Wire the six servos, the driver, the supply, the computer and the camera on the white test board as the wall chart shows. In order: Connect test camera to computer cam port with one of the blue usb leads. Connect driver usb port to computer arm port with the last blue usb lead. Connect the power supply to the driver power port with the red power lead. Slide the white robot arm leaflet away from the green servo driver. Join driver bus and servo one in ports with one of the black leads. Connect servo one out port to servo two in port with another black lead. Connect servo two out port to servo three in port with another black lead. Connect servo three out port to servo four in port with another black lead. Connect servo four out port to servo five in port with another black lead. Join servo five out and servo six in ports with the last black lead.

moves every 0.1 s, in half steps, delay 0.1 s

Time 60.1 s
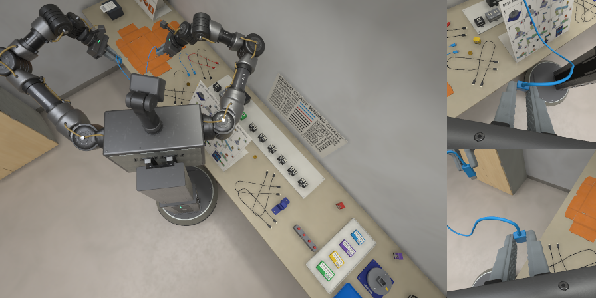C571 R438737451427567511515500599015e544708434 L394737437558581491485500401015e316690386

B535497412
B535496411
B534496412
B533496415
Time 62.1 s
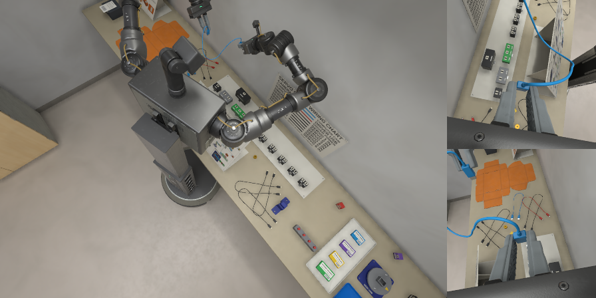C571 R537737467452567557576500564015e608708382 L494737485538581455424500435015e407690501

hold
hold
L499500498
hold
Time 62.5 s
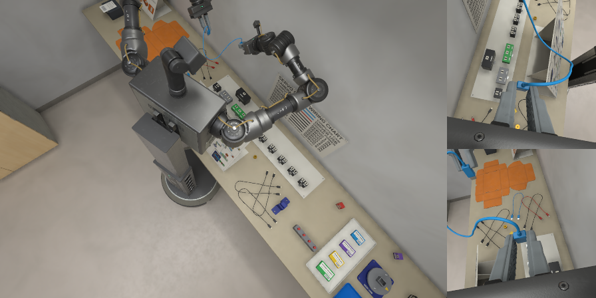C571 R537737467452567557577500564015e608708382 L495737485537581455423500436015e407690501

hold
B500500500
hold
R499508503 L500508500
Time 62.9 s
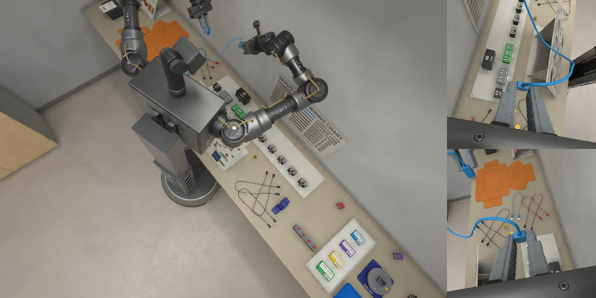C571 R537737467452567557577500564015e608708382 L495737485537581455423500436015e407690501

R493528511501498502500 L499530496497500499500
R489556521502496506500 L501560496496500499500
R484584533503496508500 L502588495493500498500
R481602537505496507500 L502606495493500498500
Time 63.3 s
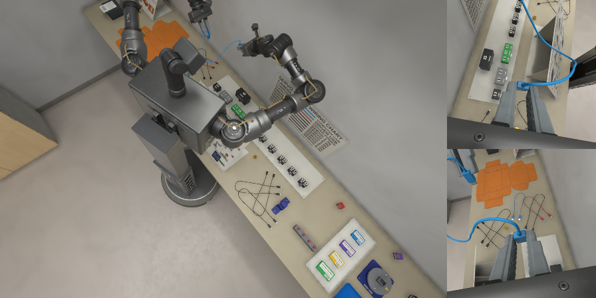C571 R536744469450565556575501566015e608713383 L495745484538580454423499436015e407694502

R481608535505498507500 L502612495
R479610525504498505500 L502612493e499556509
R479610518504500505500e485582505 L500610494500498500500
R476612511e484578502 L500610494
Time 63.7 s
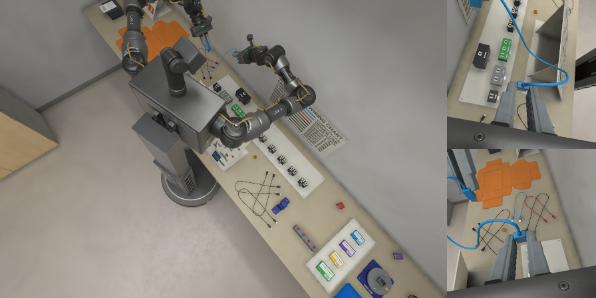C571 R532767476446562557574503567015e605730387 L496768483538579451423497436015e406707505

R477610508e482576498 L501610496
R476614504503502501500e480576497 L501614496
R474614499e476578494 L501614497503500501500
R472612493500502500500 L501614496
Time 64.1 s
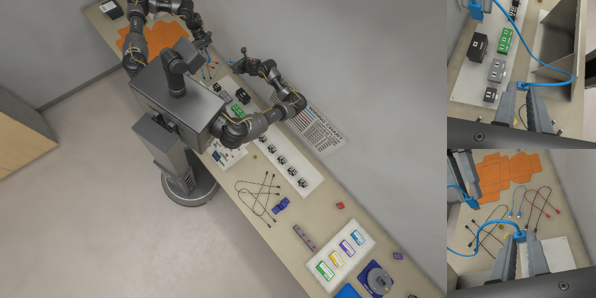C571 R527790478445560558574503567015e601746387 L496791482538579451424497435015e408719506

R471610485499504498500 L501610496504498501500
R471610479499504496500 L499612496
R467610474499502496500 L499612496504500499500
R468608471498502494500e471560485 L499612498
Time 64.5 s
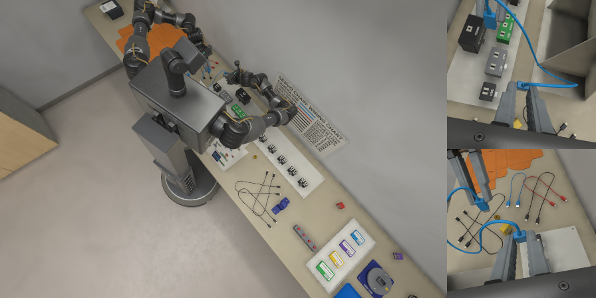C571 R521812475447562558575503566015e596761385 L496814482538580453424498435015e412732505

R467608467498502494500 L501614497504500501500
R468604465496502495500 L508610504504500501500
R472606463496502495500 L519604510504500501500
R489596476495502493500 L528586520e558542485
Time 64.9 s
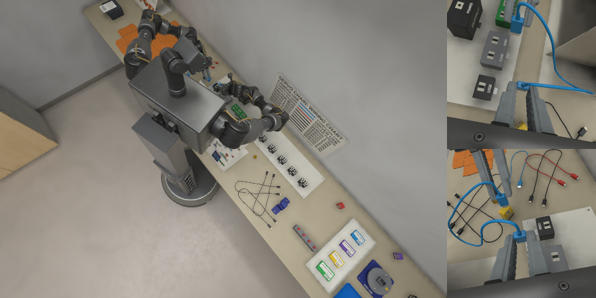C571 R514834468450565558576501565015e589774381 L497837482537580454423499436015e417745503

R513578500 L533562526e559528487
R531554521 L534538528502500499500e553518489
R532536524 L527522522e539514490
R523520517 L516512514e526510495
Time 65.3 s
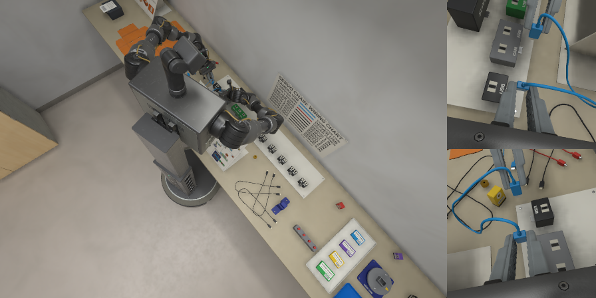C571 R517849469452567557577501564015e584780380 L503849487537581455423500436015e429752500

R510508509 L506506506
hold
hold
hold
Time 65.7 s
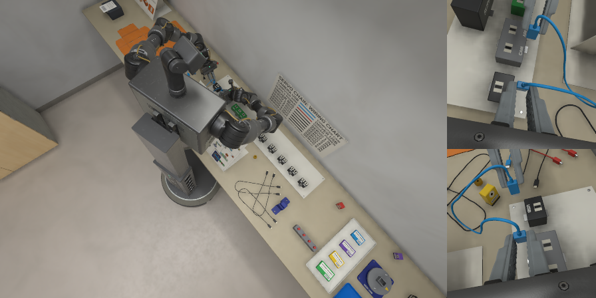C571 R519851471452567557577500564015e583780381 L504850488538581455423500436015e432753499

R502500499
hold
hold
hold
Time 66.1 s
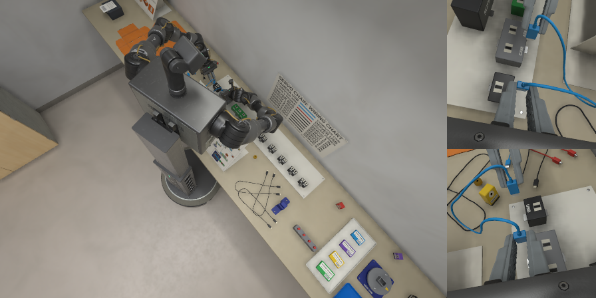C571 R519851471452567557577500564015e583780381 L505850488538581455423500436015e432753499

R510504509 L512504509
R520510520 L523510517
R527518527 L528518520
R525524523499502498500 L526526520
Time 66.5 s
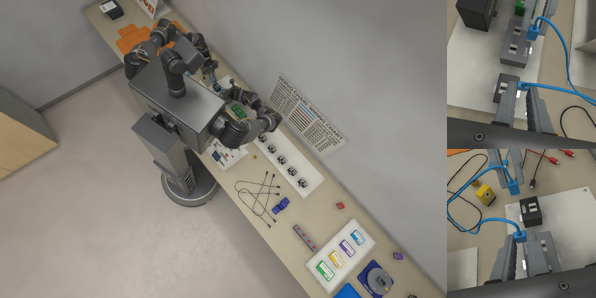C571 R522852473452567557577501564015e582780382 L507851490538581455423500436015e436754498

R519528517 L518530515502502499500
R510530511 L512530510
R506528506 L506528506
R503524503 L505524502
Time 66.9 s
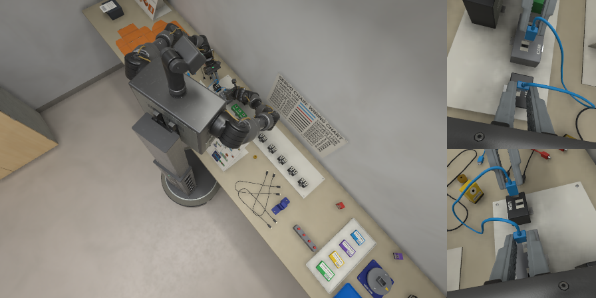C571 R525858476453567557577500564015e579781385 L511857493537581455423500437015e444758495

R503518501 L503518501
R500514500 L500512500
R500508500 L498510501
R500506500 L498508501
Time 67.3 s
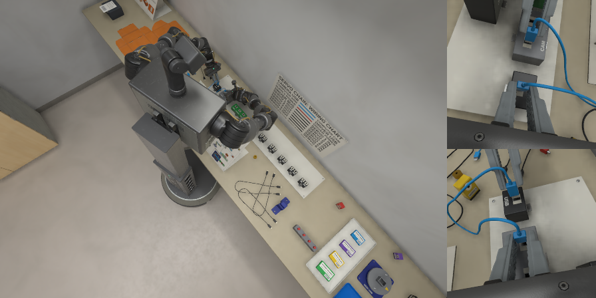C571 R525861477453567557577500564015e576783386 L511860494537581455423500437015e447761492

R500506500 L500506500
R500508500 L502506499
R500508500 L502508499
R499508498 L499508498
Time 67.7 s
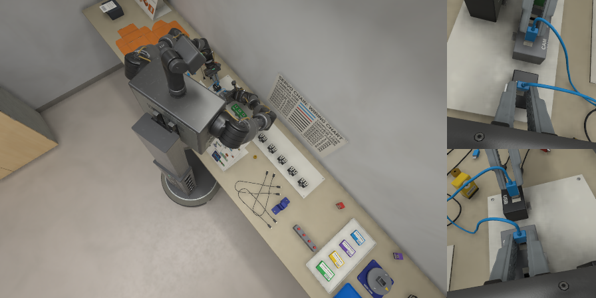C571 R525863477453567557577500564015e575783386 L511862494537581455423500437015e448762491

hold
hold
R498508501 L499508498
R498512501 L499512498499500503500
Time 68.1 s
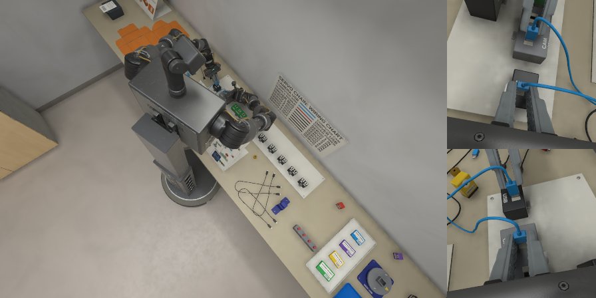C571 R526863477453567557577500564015e575784386 L511862494538581455423501436015e448762491

R498514501 L499514498
R498514501 L499514498
R498516501 L499516498
R498516501 L499516498
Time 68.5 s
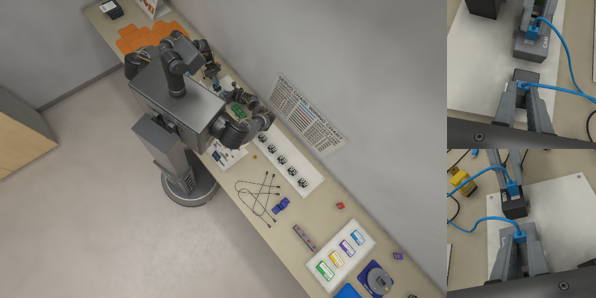C571 R526864477453567558577500564015e574784386 L511864494537581455423500436015e450763490

hold
R498514501 L499512498
hold
hold
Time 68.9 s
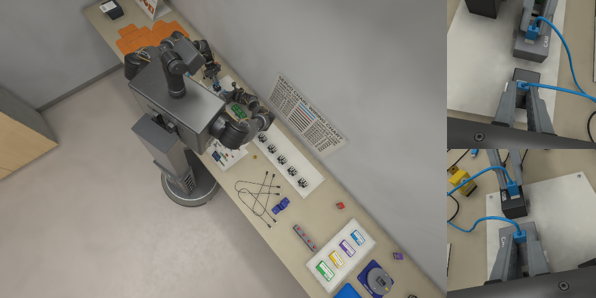C571 R526865477453566558577499564015e574784386 L511864494537581455423500436015e451764489

R500508500 L499508498
R500504500 L499504498
R502502499500500500500e507494502 L497500499
R502498499e506494500 L497498499
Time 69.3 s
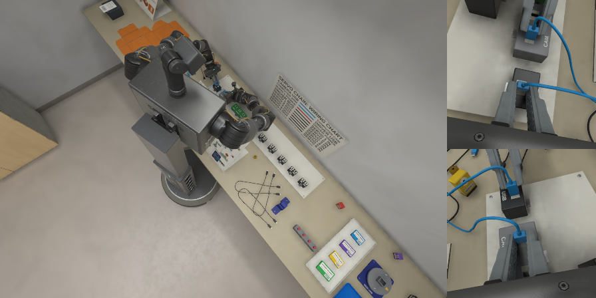C571 R526865477453567557577500564015e574784386 L511864494537581455423500436015e450764489

hold
hold
R502500499
R502502499500502500514 L497500499500500500514
R502502499500502500511 L497500499500502500511
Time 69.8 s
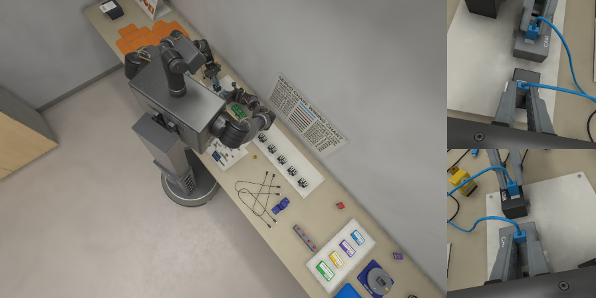C571 R526865477453566558577500564015e575784386 L511864494537581455423500436015e450764490

hold
L501500502500500500500
hold
hold
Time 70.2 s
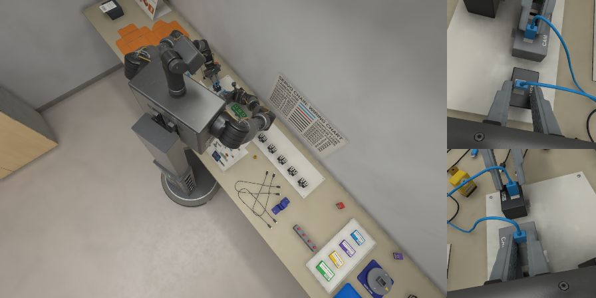C571 R526865477453566558578500563015e575784386 L511864494537581455422500437026e450764490

L501500497
hold
R499498498 L498496501
R502488495 L493478509
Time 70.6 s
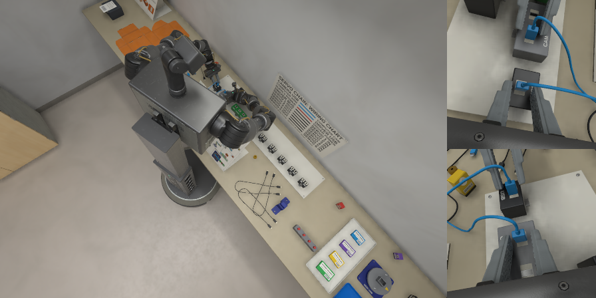C571 R526865476453566558578500563026e575784386 L511864494537581455423500437026e450764490

R509478490 L486454516
R515462482 L478432516503504497500
R517452477 L469422509504508494500
R518442474502498499500 L464424496507514491500
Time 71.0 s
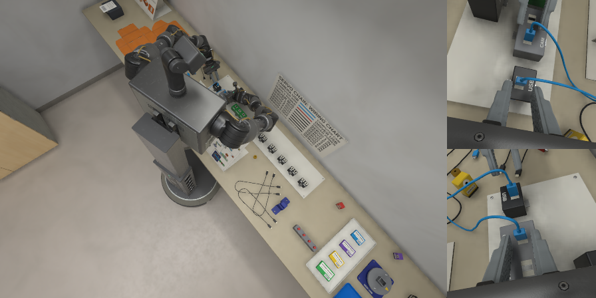C571 R528861475453567558578500563026e579782383 L509856496537581455422501437026e443758495

R518438474504496499500 L462434482512520487500
R518434474506496498500 L460440472515526482500
R515432477506496498500e546466475 L459442468515528482500e425452521
R513430478507494495500e545462477 L456442467517528481500e428450518
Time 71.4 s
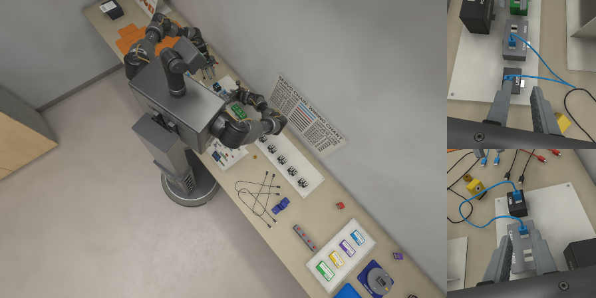C571 R532849469453566559577497564026e589777376 L501842493539582457415513448026e427747502

R511432479507494495500e539464479 L458442466517528481500
R512432481509494495500e537466478 L459442468517530481500
R511430483508494493500 L459440470518530481500
R508430482508494493500 L460442472518530481500
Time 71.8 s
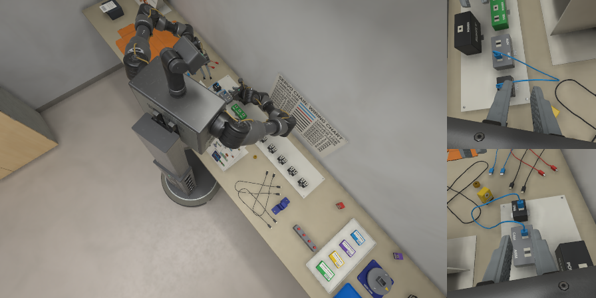C571 R534834465453564561574491566026e598770372 L493830487541582459410530469026e413737504

R508428482508494493500 L463442473518530481500
R505430483507494491500 L464444477519530482500
R503430486507496491500 L467444480519528482500
R502428489507496491500 L468444482517528483500
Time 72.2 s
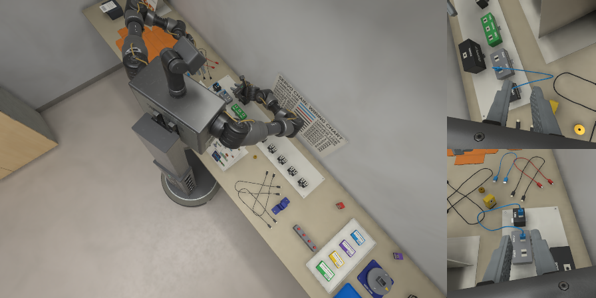C571 R536820461455564562571483569026e604763368 L485818481544581462411545493026e400730504

R500428489507496489500 L471442485517528483500
R499428492509496488500e517452507 L474442488519530482500
R495428491509496488500 L476444492519530482500
R492428495508496487500 L476444494519528482500
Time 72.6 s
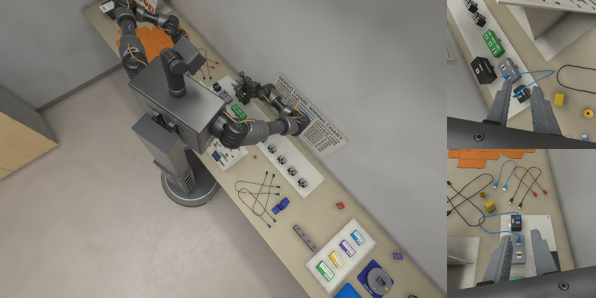C571 R536805459458563565568474569026e608754368 L479807478546581464418555517026e390724502

R490428497510496486540 L480444497520528484540
R487428498510496486540 L483442500522528484540e467468484
R483430500510498486540 L486442503522530484540e470466487
R480430503510498486526 L488444507522530484540
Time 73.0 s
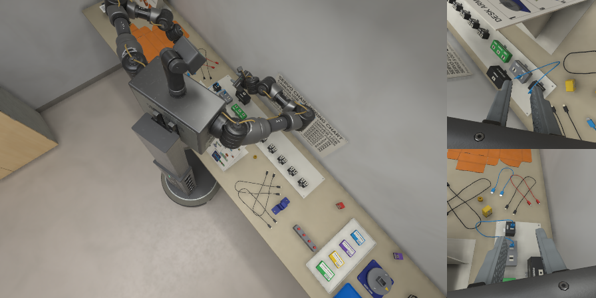C571 R534791458462563568563463569046e610745371 L475795478549580467431559541028e382718499

R479430506510498486500 L489444510520528484529
R477432506509498484500 L490446514520528484500
R476430509509500484500 L493442517522528484500
R472432510510500486500e476418558 L497444520522528484500
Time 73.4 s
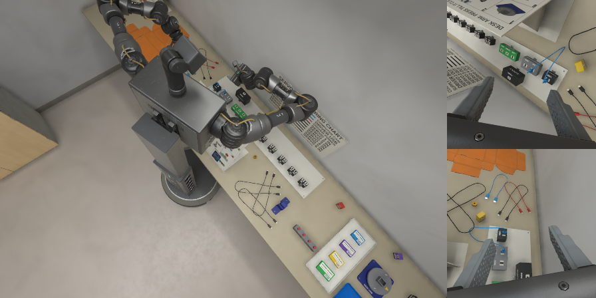C571 R530777459468562572557452567072e609734380 L472784479552580468448558562072e376713496

R472436510510500486500 L499444522522528485500
R470436511510500486500 L501444525522528485500
R468436512510500486500 L504442528522528485500
R467438514510500486500 L505444530522528485500e496476495
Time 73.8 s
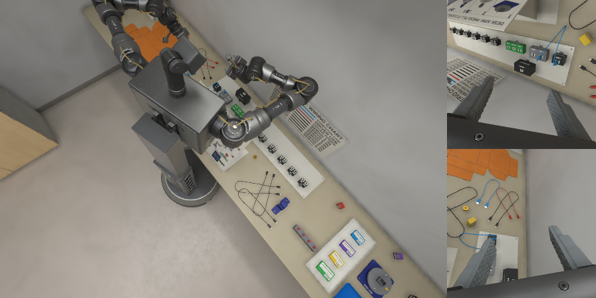C571 R525763461474559576552442563072e603717391 L472772484554579471468551580072e373709493

R467438514512500485500 L506444534524528485500e501474496
R465438515512502485500 L507446536524528485500e503476497
R463438516512502485500 L509446537524528485500e504478499
R462438518512502485500 L511446536522526485500
